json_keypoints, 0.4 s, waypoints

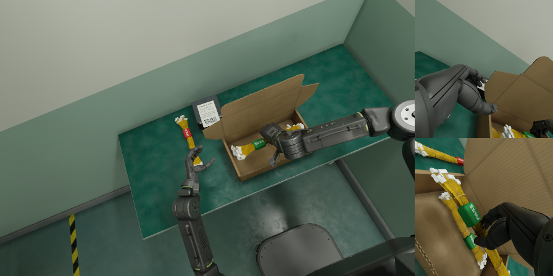R 554 5 120, 8 -18 -98, 95 30 3, 27, tips 11 19 104, 17 60 106, 4 57 106, -10 51 102, -23 53 91. L 567 247 193, 38 -88 -27, -92 -39 -2, 50, tips 13 -8 105, 18 -71 105, 3 -71 105, -11 -70 102, -23 -73 92. Base. Camera 258 233 1002, 41 -1 -91, -35 -93 -14
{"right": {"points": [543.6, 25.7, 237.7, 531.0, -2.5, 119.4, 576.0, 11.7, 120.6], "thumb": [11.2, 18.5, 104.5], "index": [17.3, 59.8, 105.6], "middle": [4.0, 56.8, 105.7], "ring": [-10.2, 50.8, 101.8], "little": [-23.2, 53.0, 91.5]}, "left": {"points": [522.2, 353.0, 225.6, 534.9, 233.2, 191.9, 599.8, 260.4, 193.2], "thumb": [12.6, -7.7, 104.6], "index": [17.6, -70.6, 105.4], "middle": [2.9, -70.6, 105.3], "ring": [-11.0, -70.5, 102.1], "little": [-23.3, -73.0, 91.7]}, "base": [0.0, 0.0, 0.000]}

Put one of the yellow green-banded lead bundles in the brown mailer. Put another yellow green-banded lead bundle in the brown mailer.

{"right": {"points": [544.4, 24.2, 236.8, 538.8, -1.7, 118.6, 569.5, 8.0, 119.4], "thumb": [14.4, 52.7, 91.4], "index": [17.3, 41.3, 100.1], "middle": [4.2, 43.1, 100.0], "ring": [-10.6, 48.8, 101.2]}, "left": {"points": [565.3, 374.2, 230.3, 597.6, 256.4, 203.7, 657.0, 293.6, 203.4], "thumb": [12.9, -8.1, 104.5], "index": [17.7, -70.7, 105.4], "middle": [3.0, -70.8, 105.3], "ring": [-11.0, -70.5, 102.0]}}
